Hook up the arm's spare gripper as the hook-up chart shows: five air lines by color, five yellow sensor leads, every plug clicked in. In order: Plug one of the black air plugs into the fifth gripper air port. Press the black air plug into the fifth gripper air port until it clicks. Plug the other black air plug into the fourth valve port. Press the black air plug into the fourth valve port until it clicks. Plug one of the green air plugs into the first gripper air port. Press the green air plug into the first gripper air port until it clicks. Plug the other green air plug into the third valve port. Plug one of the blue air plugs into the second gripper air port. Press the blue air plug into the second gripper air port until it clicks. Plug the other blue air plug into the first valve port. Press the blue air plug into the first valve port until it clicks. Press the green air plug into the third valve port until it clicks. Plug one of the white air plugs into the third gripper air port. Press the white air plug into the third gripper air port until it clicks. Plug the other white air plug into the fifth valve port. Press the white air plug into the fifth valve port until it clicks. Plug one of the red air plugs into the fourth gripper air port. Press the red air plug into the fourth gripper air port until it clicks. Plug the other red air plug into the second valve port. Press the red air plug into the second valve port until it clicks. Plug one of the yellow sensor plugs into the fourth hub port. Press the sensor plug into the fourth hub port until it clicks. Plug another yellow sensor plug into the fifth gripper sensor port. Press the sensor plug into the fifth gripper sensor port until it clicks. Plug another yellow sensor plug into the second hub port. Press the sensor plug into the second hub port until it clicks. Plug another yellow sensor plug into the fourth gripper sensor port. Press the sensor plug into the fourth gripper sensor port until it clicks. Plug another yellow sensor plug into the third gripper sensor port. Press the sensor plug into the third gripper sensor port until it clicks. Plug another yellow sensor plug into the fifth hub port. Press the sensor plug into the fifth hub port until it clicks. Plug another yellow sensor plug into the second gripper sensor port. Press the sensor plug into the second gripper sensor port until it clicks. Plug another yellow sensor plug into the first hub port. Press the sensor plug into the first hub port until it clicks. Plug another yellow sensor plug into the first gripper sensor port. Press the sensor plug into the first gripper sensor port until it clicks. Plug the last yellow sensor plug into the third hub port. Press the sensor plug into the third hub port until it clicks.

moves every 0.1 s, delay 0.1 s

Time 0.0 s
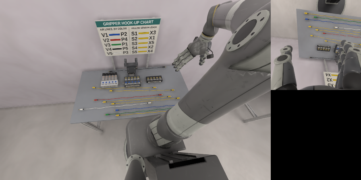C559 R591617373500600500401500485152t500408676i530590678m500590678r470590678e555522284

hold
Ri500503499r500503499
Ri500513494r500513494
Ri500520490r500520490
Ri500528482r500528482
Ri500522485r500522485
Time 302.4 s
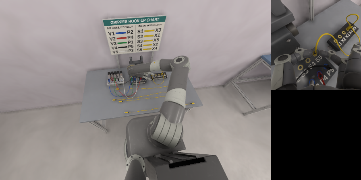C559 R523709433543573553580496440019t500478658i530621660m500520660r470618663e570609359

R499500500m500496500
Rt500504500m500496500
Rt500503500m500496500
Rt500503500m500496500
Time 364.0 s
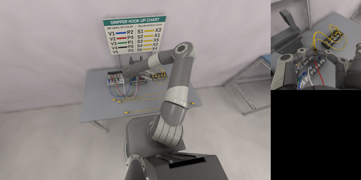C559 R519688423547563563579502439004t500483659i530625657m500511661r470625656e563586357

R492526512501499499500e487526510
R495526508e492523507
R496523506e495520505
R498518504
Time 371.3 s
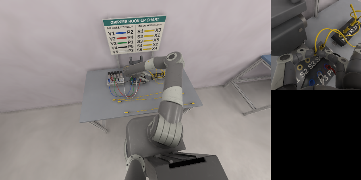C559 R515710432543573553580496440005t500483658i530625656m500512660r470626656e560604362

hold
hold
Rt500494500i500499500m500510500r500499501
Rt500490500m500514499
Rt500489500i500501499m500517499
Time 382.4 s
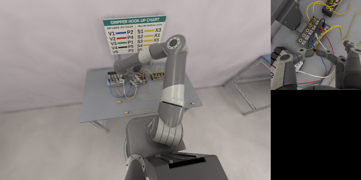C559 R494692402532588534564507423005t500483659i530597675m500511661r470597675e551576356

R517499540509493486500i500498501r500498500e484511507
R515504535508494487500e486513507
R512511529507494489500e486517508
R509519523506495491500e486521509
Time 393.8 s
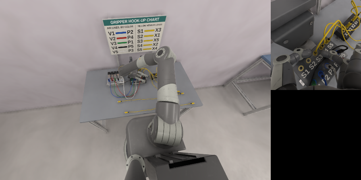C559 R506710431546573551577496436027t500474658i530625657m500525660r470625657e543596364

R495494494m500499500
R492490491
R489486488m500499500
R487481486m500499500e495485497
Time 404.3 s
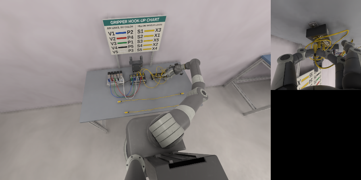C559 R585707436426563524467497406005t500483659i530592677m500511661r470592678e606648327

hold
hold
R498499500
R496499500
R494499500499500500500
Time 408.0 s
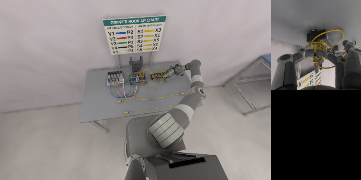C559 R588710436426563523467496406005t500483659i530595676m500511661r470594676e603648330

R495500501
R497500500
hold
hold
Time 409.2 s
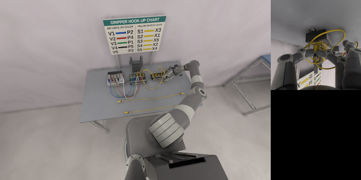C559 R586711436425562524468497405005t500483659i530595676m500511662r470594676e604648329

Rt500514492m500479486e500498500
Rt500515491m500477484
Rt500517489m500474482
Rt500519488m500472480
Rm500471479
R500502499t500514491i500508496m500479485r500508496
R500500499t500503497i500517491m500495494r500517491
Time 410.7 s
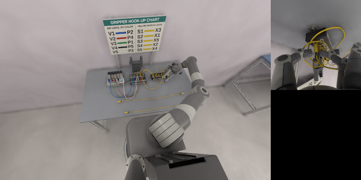C559 R584711437435573519468496405020t500477658i530621661m500521660r470624657e606644329

Ri500503497
Ri500503497
Ri500503497
hold
Ri500503497
Ri500506494
hold
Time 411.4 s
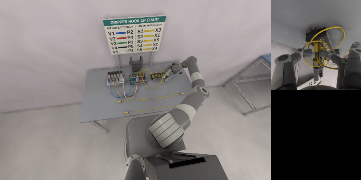C559 R584711437435573519468496405020t500477658i530618663m500521660r470624657e606644329

Ri500507494
hold
Ri500503497
Ri500503497
hold
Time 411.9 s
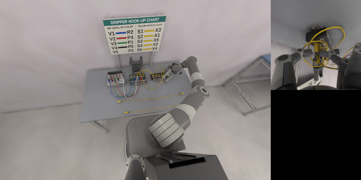C559 R584711437435573519468496405020t500477658i530623659m500521660r470624657e606644329

Rt500501500
R499500499t500505500m500495500
R499500498
R499500498i500503497m500495500
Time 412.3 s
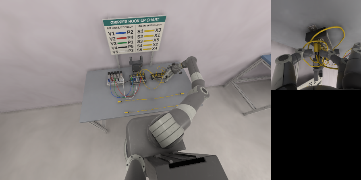C559 R583711437435573519468496405016t500479658i530622660m500519660r470624657e606644329

Rt500504500m500495500
Rm500495500
Rt500498500m500495500
Rt500503498i500503497m500493497r500499501
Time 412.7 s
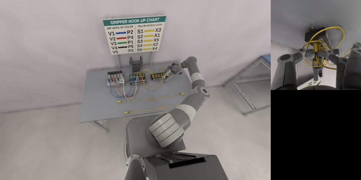C559 R583711436435573519468496405008t500483658i530621661m500514661r470624657e607644328

R501501501t500511494i500500499m500483490r500493506
R502503501t500517490i500496503m500475483
R502505501t500518489i500494505m500474482r500492506
R501508501i500495504r500492506
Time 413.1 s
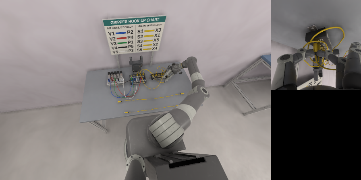C559 R584711437435573519468496405006t500483658i530615665m500512660r470619662e606644329

R500511500i500496503r500492506
R500513500r500492505
R500513500i500497502r500492505
R500508499r500492505
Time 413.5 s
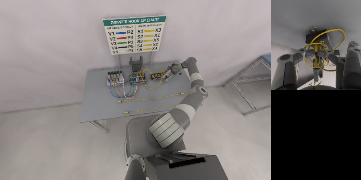C559 R584713438434573520468497405006t500484657i530610669m500513659r470609669e605645330

R500504499i500498501r500492505
R500501500r500492505
R500499500i500498501r500494503
R500498500i500496502m500473482
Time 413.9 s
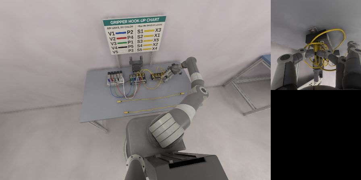C559 R584713437435573519468496405005t500484658i530607670m500513660r470600674e605645329

Rt500516490i500495503m500475484
Rt500513493i500494504m500480488r500496501
Rt500510495i500493504m500485492r500495502
Rt500509495i500496502m500486492
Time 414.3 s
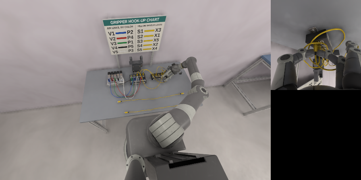C559 R584712437435573519468496405005t500484658i530602674m500512660r470595676e605645329

Rt500507496i500502499m500489494r500502499
Rt500500498i500512493m500498497r500516492
Rt500494499i500522485m500507499r500523487
Rt500492500i500517488m500510500r500525484
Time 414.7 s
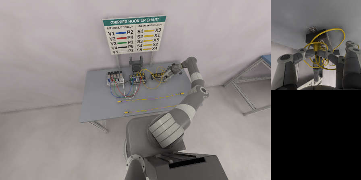C559 R584712437435573519468496405006t500483658i530606671m500513660r470602673e606645329

Rt500491501m500511501r500518486
Rt500495501i500506495m500506501r500511491
Ri500505495m500502500
hold
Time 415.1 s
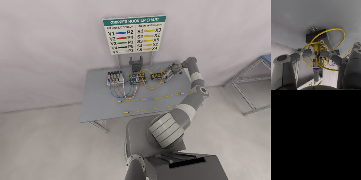C559 R584712437435573519468496405024t500475658i530621660m500523660r470623658e606644329

R501500499i500503497
R502499499i500505496
R504497499
R507494498
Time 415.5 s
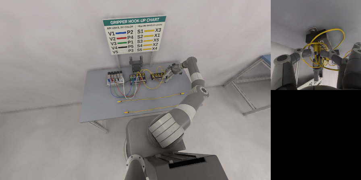C559 R585712437435573519468496405025t500475658i530623659m500523660r470625657e606644329

R512489496i500501499
R516485495
R518479494
R519472494
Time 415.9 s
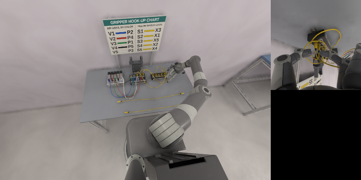C559 R589708435435573520468496405025t500475658i530625657m500523660r470625657e607642328

R516465494e508487497
R510462493499499500500e506491495
R500465489499498500500e509494489
R490472483e516494480
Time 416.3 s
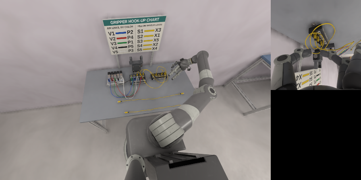C559 R596691432435573519468496405025t500475658i530625657m500523660r470625657e611637325

R478482476499497501500e517500473
R468492469499496501500
R462499466499495501500
R460501463499495501500e512510470
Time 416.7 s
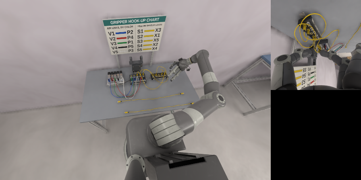C559 R586684420434574516472496404025t500475658i530625657m500523660r470625657e619637313

R460502463498495501500e508513472
R459503463498495501500
R459503463498495502500
R459503462498494502500e504509479
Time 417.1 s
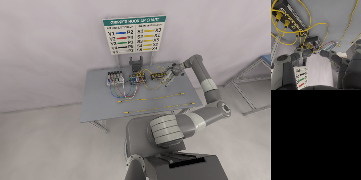C559 R568685404434574511478494403025t500475658i530625657m500523660r470625657e624641300

R459502463499494501500e502510482
R458503463498495501500e502508484
R459503463498495501500e502506485
R459502463498495501500e503499487
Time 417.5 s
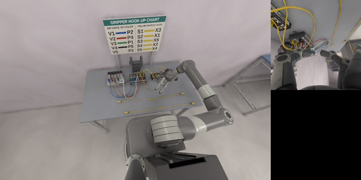C559 R550686387433574505485492401025t500475658i530625657m500523660r470625657e625645291

R459502463498495501500e502498491
R459503463498495501500e501502491
R459502463499495501500e500505493
R459501463499495500500e499505496
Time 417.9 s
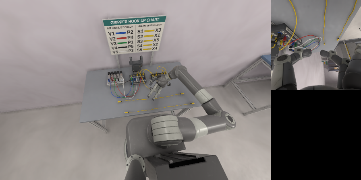C559 R532687370432573499491491401025t500475658i530625657m500523660r470625657e626645285

R460502463498495500500e498507499
R460502463498495501500e498506501
R460502463499495501500e498506503
R460502464499496501500e496506507
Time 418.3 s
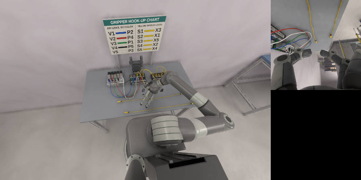C559 R514687353432573493498489401025t500475658i530625657m500523660r470625657e626648284

R461503465499496500500e495508510
R463505466499496500500e493510512
R466511470499496501500
R471518477499496501500e492508515
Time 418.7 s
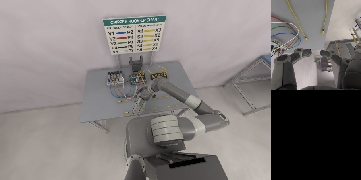C559 R497690338433573488504488401025t500475658i530625657m500523660r470625657e624651288

R476525481499497500500e496500516
R481533482499498500500e496502510
R484535481500498500500e496505506
R485533483500498500500e496504508
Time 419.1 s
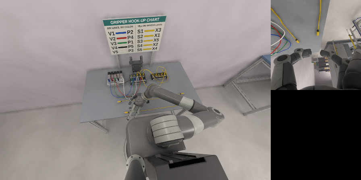C559 R487702328433573484509486401025t500475658i530625657m500523660r470625657e621654294

R489528488e497501509
R492522492500499500500e498496511
R496513495e499494510
Re500496504
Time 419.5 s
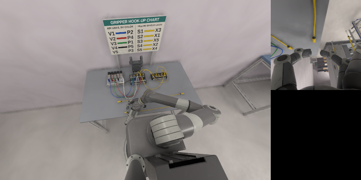C559 R482714323433572482511486402025t500475658i530625657m500523660r470625657e619654298

hold
hold
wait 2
R500503500
R500507500
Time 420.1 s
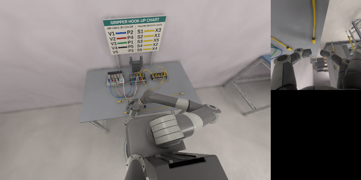C559 R482714323433573482511486402025t500475658i530625657m500523660r470625657e619654299

R499511501
R499514501
R499516500e499502502
R500516500500501500500e500495507
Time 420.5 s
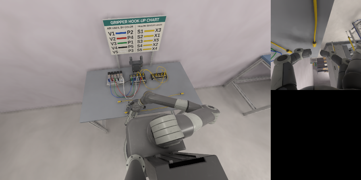C559 R482719323433573482511486402025t500475658i530625657m500523660r470625657e618655299

R500513500
R500509500
R500505500
R500503500
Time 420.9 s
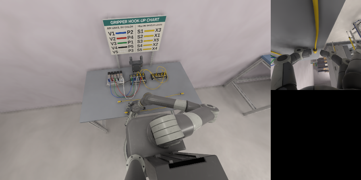C559 R481724323433572483510486402025t500475658i530625657m500523660r470625657e618655301

hold
R501503500
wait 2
Rt500504501m500495500
hold
Rm500495500
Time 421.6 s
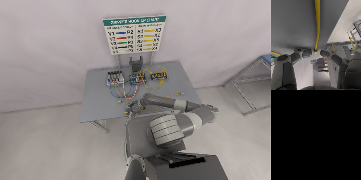C559 R481725324433572483510487401023t500476657i530625657m500522660r470625657e618655301

Rt500503501m500495500
Rm500495500
Rt500503500m500495500
Rt500503500m500495500
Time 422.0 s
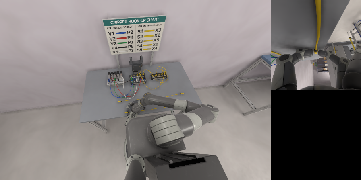C559 R482725324433573483510487401012t500480658i530625657m500516660r470625657e618655301

Rt500504500m500495500
Rm500500499
Rt500501499i500498502m500495497r500498502
Ri500496503r500496504
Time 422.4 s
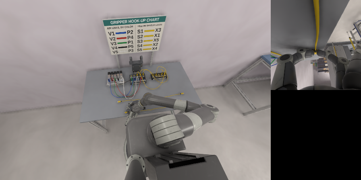C559 R482725324433573483510487401006t500483658i530625657m500513661r470625657e618655301

Rt500502499m500493497r500495505
Ri500497503m500493497r500497503
Rt500503499i500495504m500493497
R500500499t500504499i500494504m500492497r500499500
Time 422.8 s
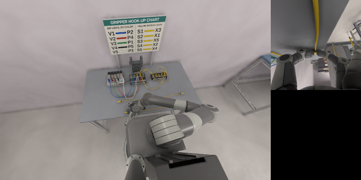C559 R481725324433573483510487401006t500482657i530621660m500512660r470620661e618655301

R500498499
R500493501t500505498i500497503m500491495r500498502
R500486503500499499500t500506497i500497503m500490494r500494505
R500479508502498496500t500507497i500493505m500489494r500492506e499484519
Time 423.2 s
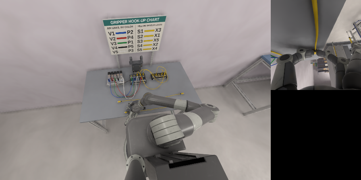C559 R482723324433573483510486401005t500482658i530615664m500511660r470619662e618654301

R501473513504496493500i500496503e496477529
R502469519506495490500t500508496i500495503m500488493r500494504e493464541
R503467525507494488500t500509495i500495503m500487492r500494504e486451550
R503466528508493486500i500496502m500486492r500494504e481444551
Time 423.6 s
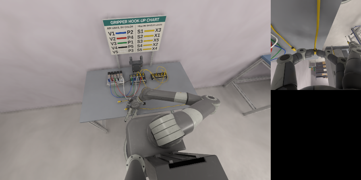C559 R483712330442580484514491401005t500483658i530610668m500511660r470611668e617642314

R503467530509493485500t500510495i500497502m500485492r500496502e476444546
R503471532509492486500i500497501m500484491e472445540
R503478535509492486500t500510494i500498501m500484490e469448534
R504485538509493485500t500511493i500499500m500483489e468457529
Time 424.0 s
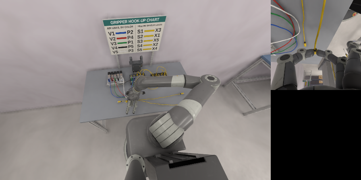C559 R485698343463592490524500403005t500483658i530605671m500511661r470605672e607617335

R504491540509493485500m500482489e468464525
R505495542509493485500t500512493e465471523
R505497543509493485500m500481488e466473520
R506498543509493485500e465478518
